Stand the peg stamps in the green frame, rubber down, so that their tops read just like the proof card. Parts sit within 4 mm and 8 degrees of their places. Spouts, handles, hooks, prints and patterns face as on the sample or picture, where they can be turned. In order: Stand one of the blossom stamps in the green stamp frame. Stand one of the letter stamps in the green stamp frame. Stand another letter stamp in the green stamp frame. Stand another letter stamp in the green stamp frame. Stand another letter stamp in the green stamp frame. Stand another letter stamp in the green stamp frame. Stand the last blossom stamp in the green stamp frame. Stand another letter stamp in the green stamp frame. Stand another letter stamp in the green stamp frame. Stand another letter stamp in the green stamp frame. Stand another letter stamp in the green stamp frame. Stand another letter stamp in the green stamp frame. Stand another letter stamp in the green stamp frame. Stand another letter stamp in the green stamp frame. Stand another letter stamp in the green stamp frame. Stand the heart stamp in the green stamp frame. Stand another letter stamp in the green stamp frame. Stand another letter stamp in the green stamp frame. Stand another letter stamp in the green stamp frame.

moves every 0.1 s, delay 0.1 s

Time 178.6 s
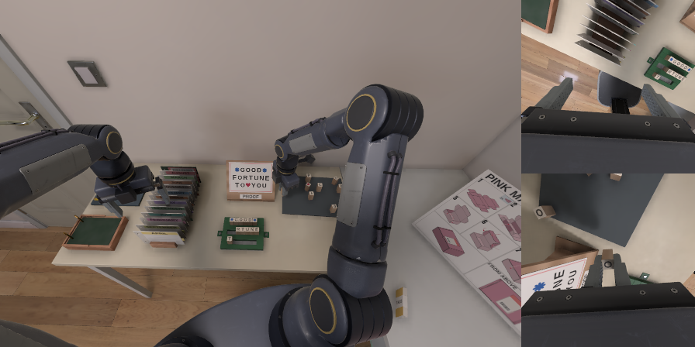C550 R516671369500600500536500407016e545553327 L421629329500600500594500534110e421537258

R449500464500514500500e465494493
R449500464500514500500e463495492
R449499464500514500500e462496491
R450499465500514500500
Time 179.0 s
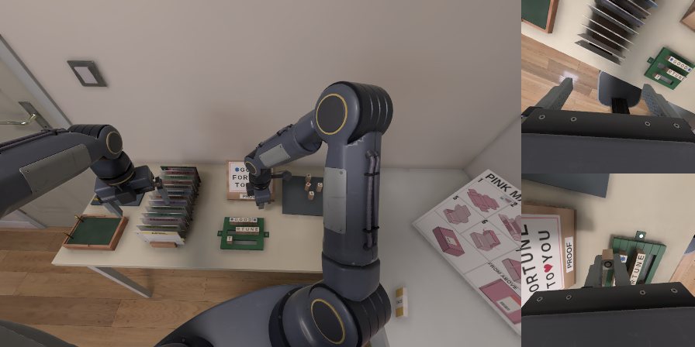C550 R494671354501600500516500401016e530551323 L422629329500600500594500534110e421537258

R453500467500513501500
R463502474500510501500
R476505483500507500500
R487512490
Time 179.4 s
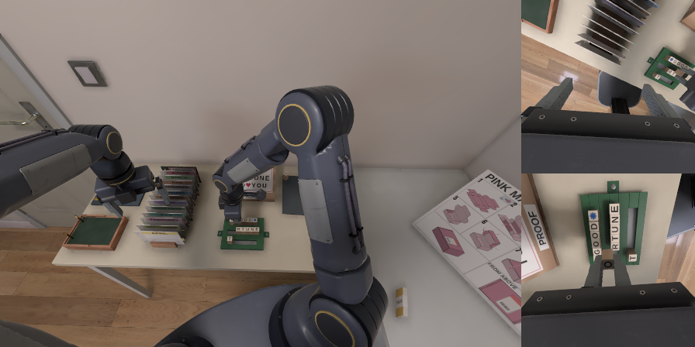C550 R477672342500600500500500400016e517551319 L422629329500600500594500534110e421537258

R495519496
R500522499500500501500
R501523500
R501518499
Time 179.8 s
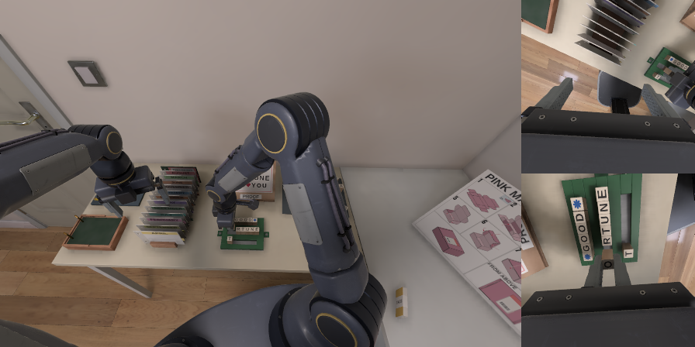C550 R474680340500600500498500400016e511556321 L422629329500600500594500534110e421537258

R501512499
R501505499
hold
hold
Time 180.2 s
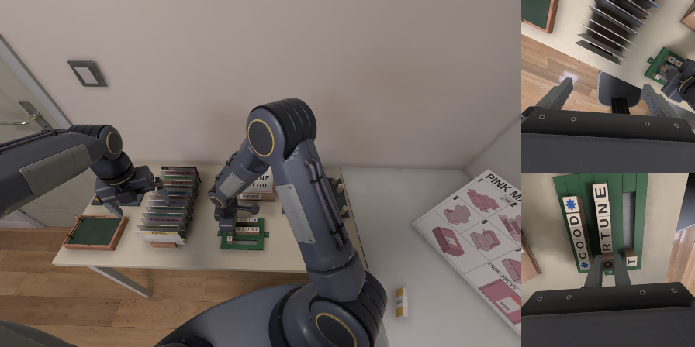C550 R474685340500600500498500400016e509558323 L422629329500600500594500534110e421537258

hold
R501501500
R502503500
R502504500
R502504499
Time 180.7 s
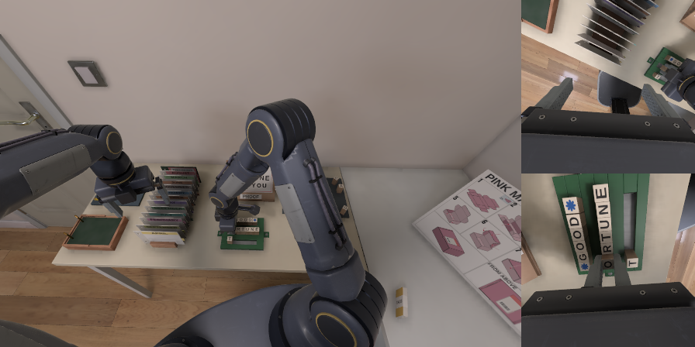C550 R475686341500600500498500400016e508558323 L422629329500600500594500534110e421537258

R501504499
R501504499
R501504500
R502504500
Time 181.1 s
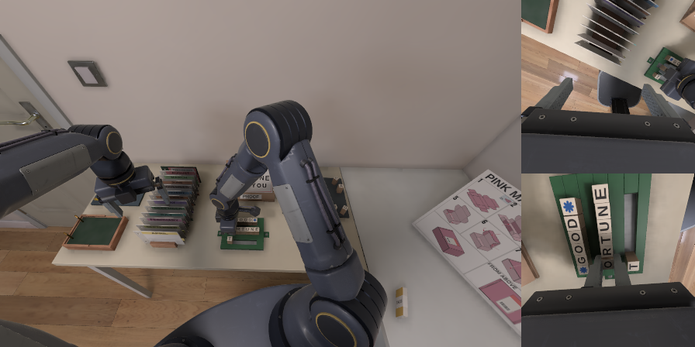C550 R475688341500600500498500400016e507560324 L422629329500600500594500534110e421537258

R501503499
hold
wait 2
R501500499500500500510
R501500499500500500509
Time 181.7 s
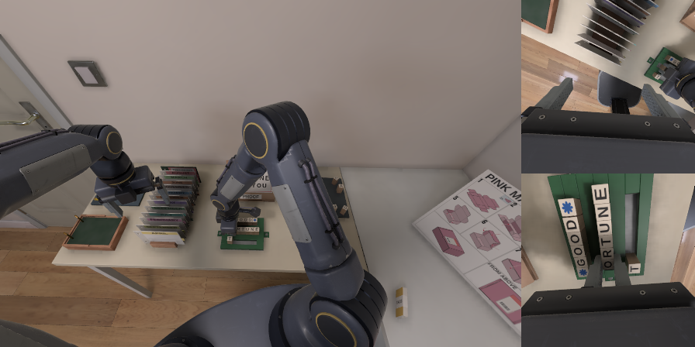C550 R475689341500600500498500400016e507560324 L422629329500600500594500534110e421537258

hold
hold
hold
hold
R500497500
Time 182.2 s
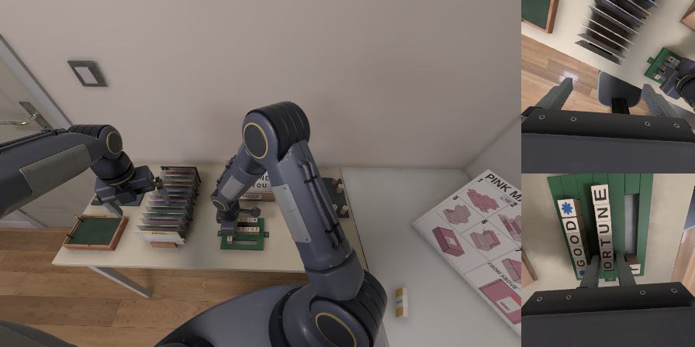C550 R475689341500600500498500400025e507560324 L422629329500600500594500534110e421537258

R501493500
R501488499
R501483499
R504481500
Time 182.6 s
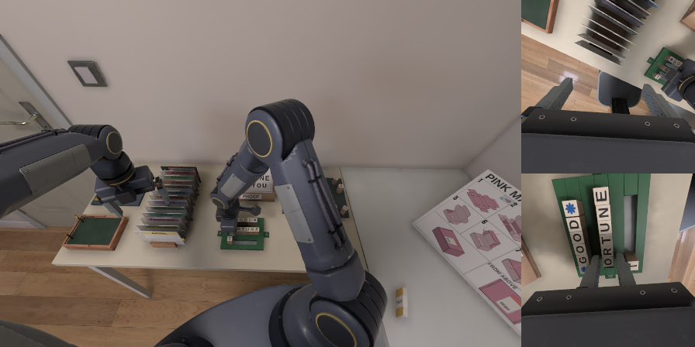C550 R475684341500600500498500400025e509557322 L422629329500600500594500534110e421537258

R511482502
R525486505500499500500
R542492509500498500500
R556497513500498500500
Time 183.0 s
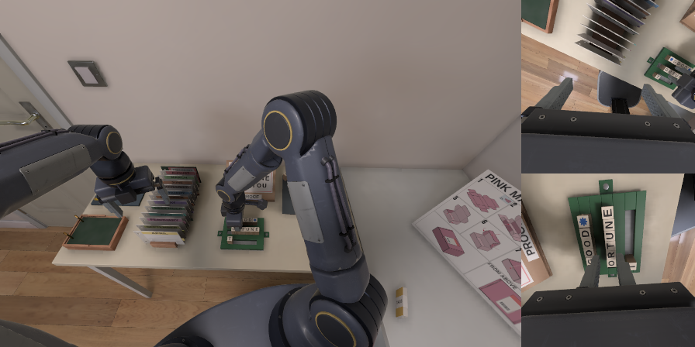C550 R485679343500600500499500400025e519552321 L422629329500600500594500534110e421537258

R563499515500497500500e545496508
R565500515500497500500e547497507
R565500515500497500500e546499503
R565499515500497499500e545500500
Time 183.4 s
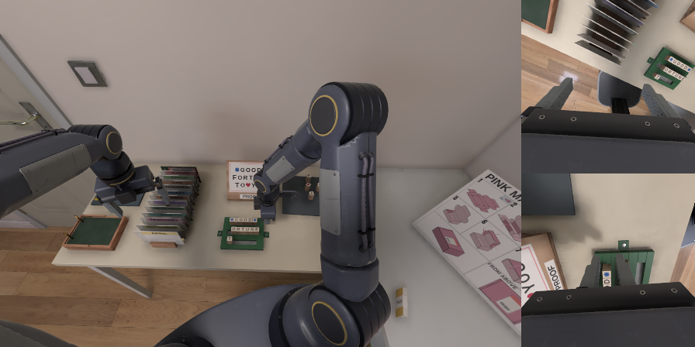C550 R512679350499600500504500400025e538550324 L421629329500600500594500534110e421537258

R566499514500497499500
R566500515500497500500
R564500515500497500500
R564501514500497499500
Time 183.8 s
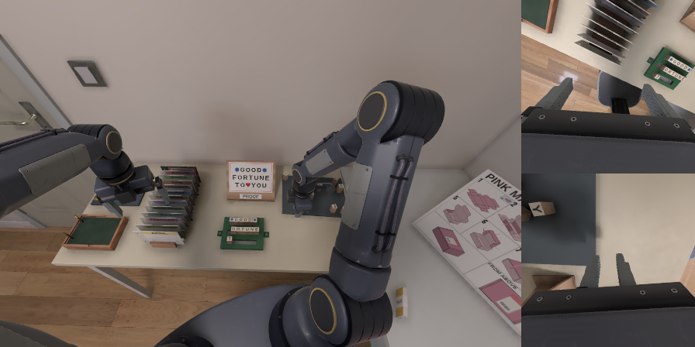C550 R540679356500600500508500400025e557551322 L421629329500600500594500534110e421537257

R566502515500497499500
R562503514500497500500
R554503512e530511497
R541503509501498500500
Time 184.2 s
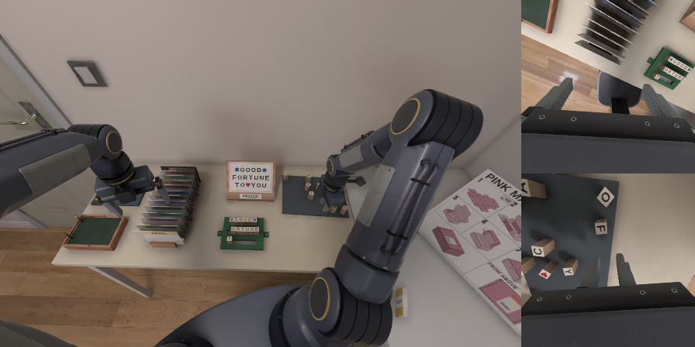C550 R566680363500600499512500401025e571555320 L421629329500600500594500534110e421537258

R524502505
R510501502
R502500500500500499500
R500499499
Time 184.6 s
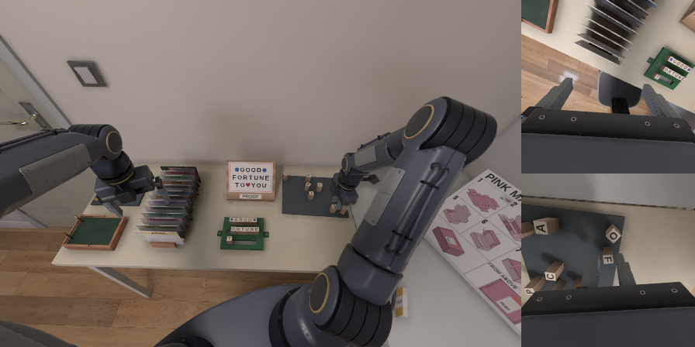C550 R573681364500600500513500401025e574557320 L421629329500600500594500534110e421537258

hold
hold
R499503499
R499507499
R500511499
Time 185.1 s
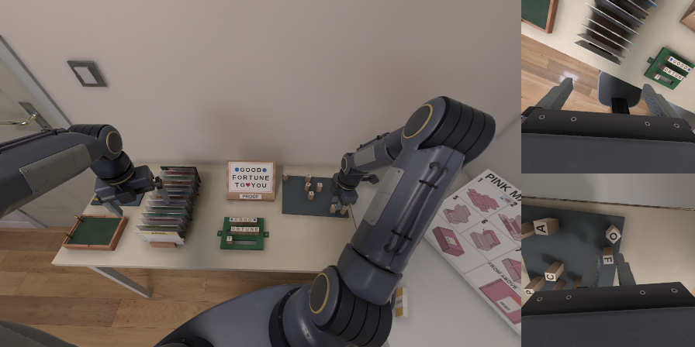C550 R572682364500600500513500401025e574558321 L421629329500600500594500534110e421537258

R500513499
R500511499
R500508500
R500504499
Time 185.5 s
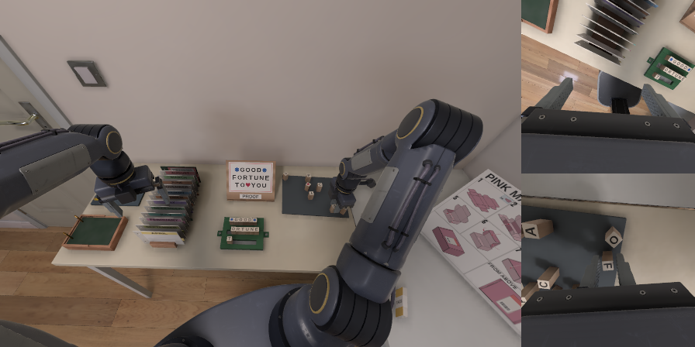C550 R573687364500600500513500401025e574561325 L421629329500600500594500534110e421537258

hold
hold
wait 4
R499498500
hold
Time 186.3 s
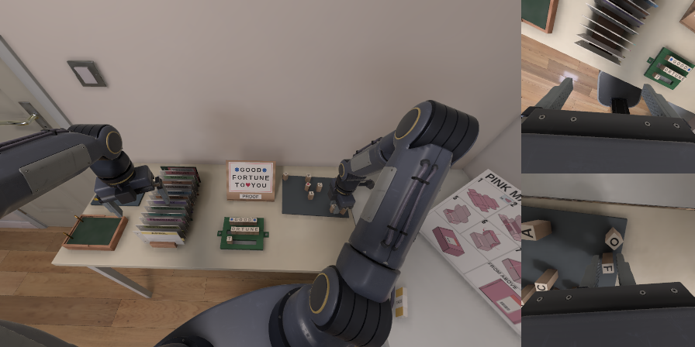C550 R573688364500600500513500401025e574561325 L421629329500600500594500534110e421537258

hold
hold
R500499499500500500475
hold
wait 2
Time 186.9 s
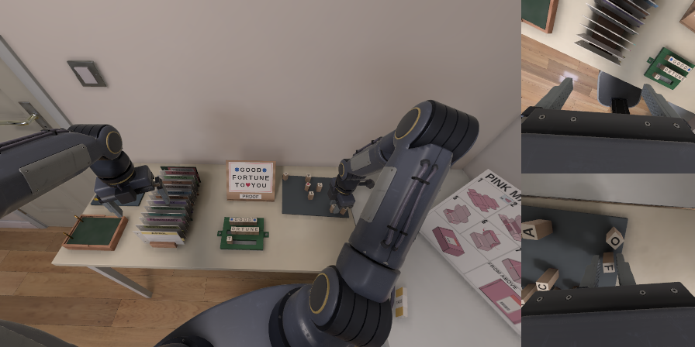C550 R573687364500600500513500401017e574561325 L421629329500600500594500534110e421537258

hold
hold
R499496499
R499490499
R500482499
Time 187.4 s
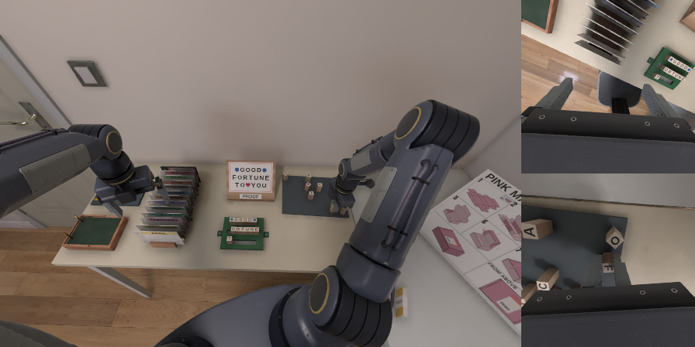C550 R572686364500600500513500401016e574560324 L421629329500600500594500534110e421537257

R500473499
R495469498500496500500
R488470496500490500500
R476477493500480500500
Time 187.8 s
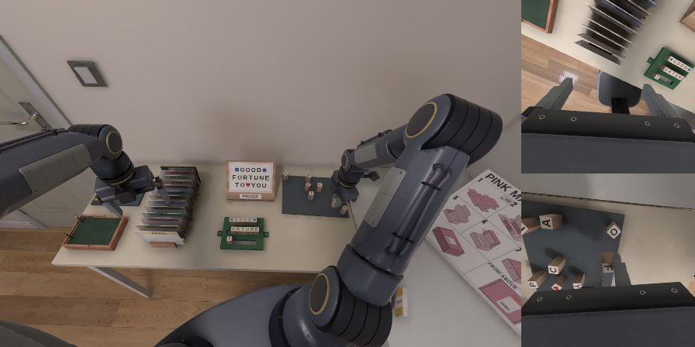C550 R570674364500600500520500402016e572553316 L421629329500600500594500534110e421537258

R462487490500469500500
R451495488500460500500
R445498487500455500500e493499504
R444499487500454500500
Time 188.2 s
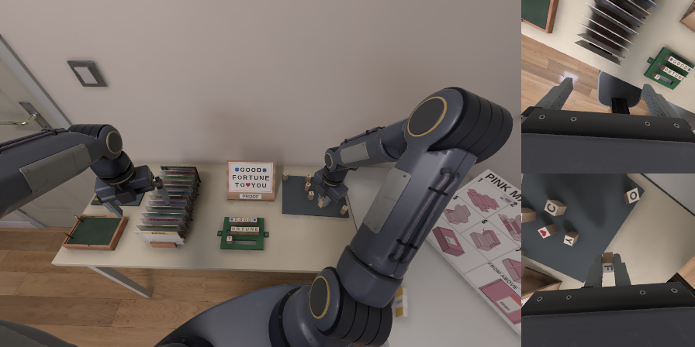C550 R551671360500600501568500427016e569550315 L421629329500600500594500534110e421537258

R444500486499454500500
R443500486499454500500
R443499486500453501500
R443499486500453501500
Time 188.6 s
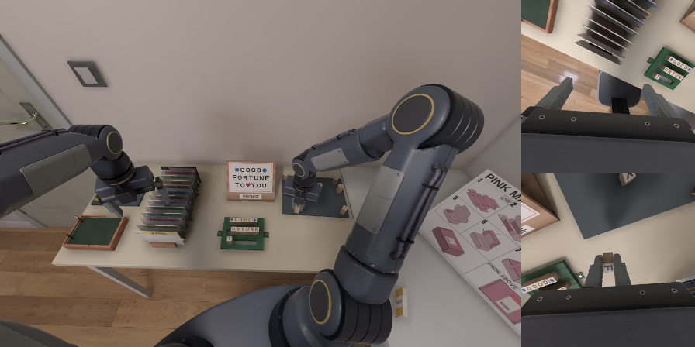C550 R527671354500600500599500488016e563551320 L421629329500600500594500534110e421537258

R445499486500454500500
R444499487500453500500e480512520
R444499487500454501500e479515521
R445500487500454501500e475516521
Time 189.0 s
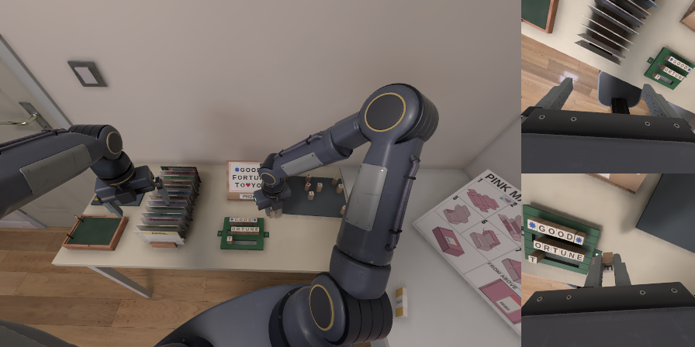C550 R504671349500600500585500553016e554556328 L421629329500600500594500534110e421537258

R444500486500453500500e471517521
R444499487500454500500
R445499487500455500500
R453501488500461501500
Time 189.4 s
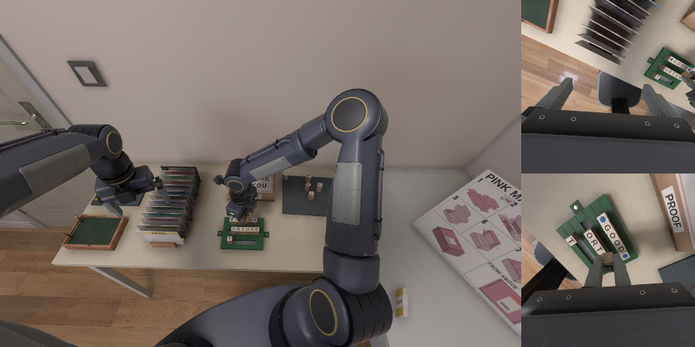C550 R480671343501600500532500595016e540563336 L422629329500600500594500534110e421537257

R467503491500472501500
R480508495500482501500
R491515498500492500500
R498521499500498500500
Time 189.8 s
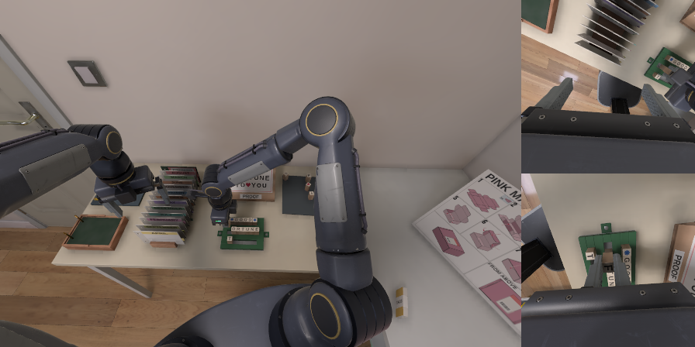C550 R470675341500600500503500600016e532569340 L422629329500600500594500534110e421537257

R501522499e493514508
R501520499e495514508
R501515499
R501509500
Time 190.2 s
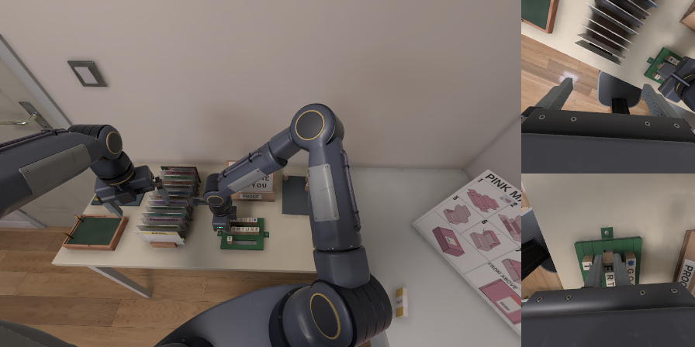C550 R470683341500600500502500600016e530574342 L422629329500600500594500534110e421537257

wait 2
R500499499
R500499499
R501500499
R502502499
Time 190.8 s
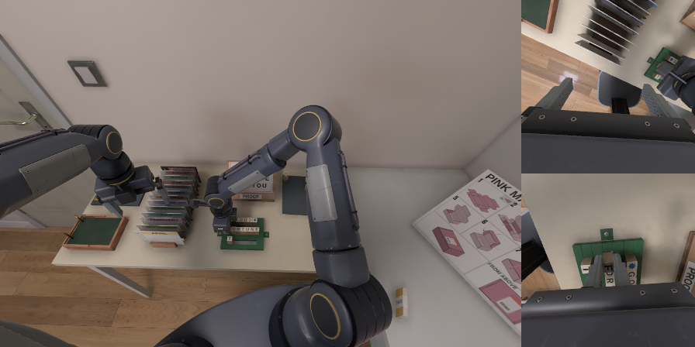C550 R470684341500600500502500600016e529575343 L422629329500600500594500534110e421537257

R502503499
R501504500
R500504500
R500504499
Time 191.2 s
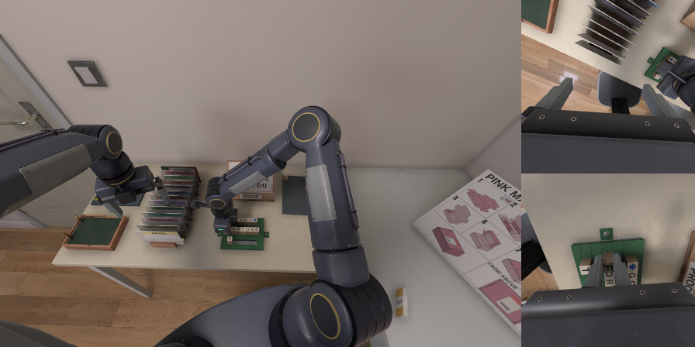C550 R470686341500600500503500600016e529576343 L422629329500600500594500534110e421537257

R500504499
R500505499
R501504499
hold
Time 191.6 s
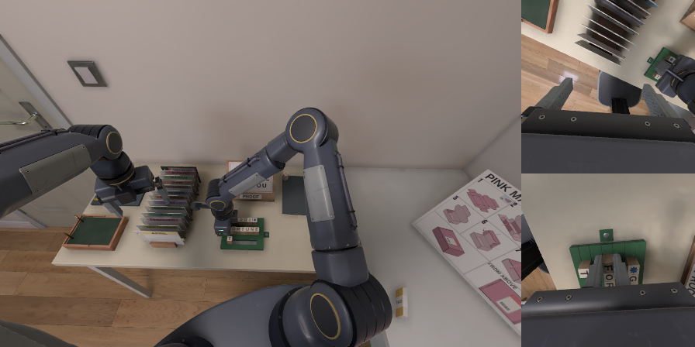C550 R470688341500600500502500600016e528577344 L422629329500600500594500534110e421537257

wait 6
R501500500500500500510
R501500500500500500509
hold
hold
hold
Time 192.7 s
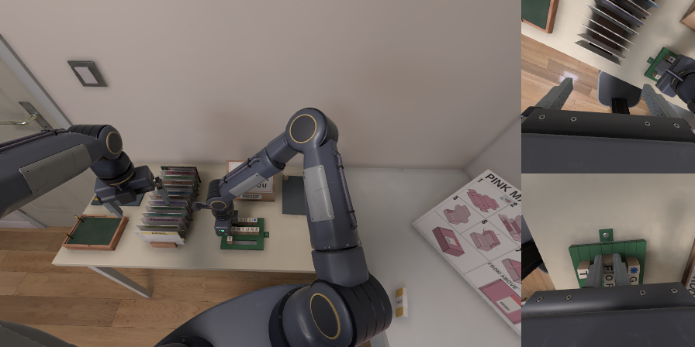C550 R470688341500600500503500600020e528577344 L422629329500600500594500534110e421537258

R500499499
R500497499
R500494499
R501489499
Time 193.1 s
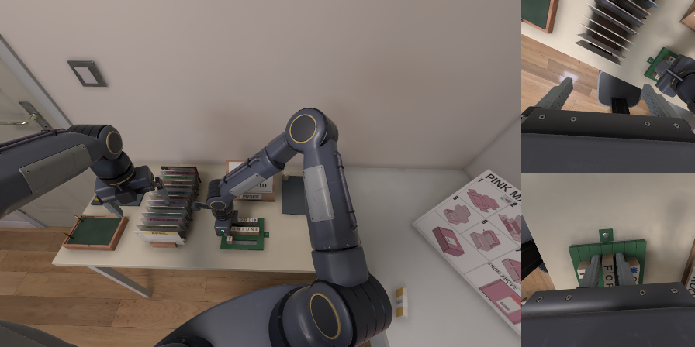C550 R470688341500600500503500600025e528576343 L422629329500600500594500534110e421537257

R501483499
R504481500500501500500
R510483502500503501500
R522487507500506501500
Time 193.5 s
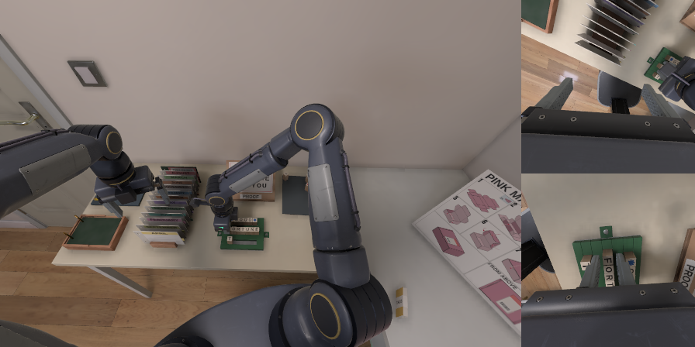C550 R471681341500600500504500600025e533571341 L422629329500600500594500534110e421537258

R536492513501511502500
R547496519501514503500e543490493
R551498524500516503500
R551499529500516503500
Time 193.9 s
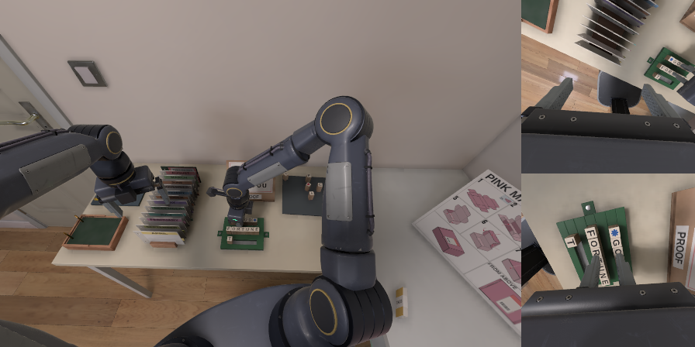C550 R487678348496600501520500598025e549567338 L422629329500600500594500534110e421537258

R549500534501517503500
R547500538502517503500
R544499542502517503500
R540499546502517503500e526510497
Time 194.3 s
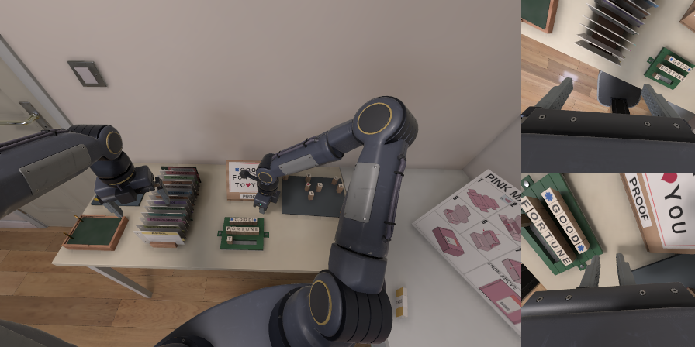C550 R508678363492600504544500590025e564566334 L421629329500600500594500534110e421537258

R535500549502517502500e521514502
R531501551502517502500
R526502552502516503500
R522503552503515502500
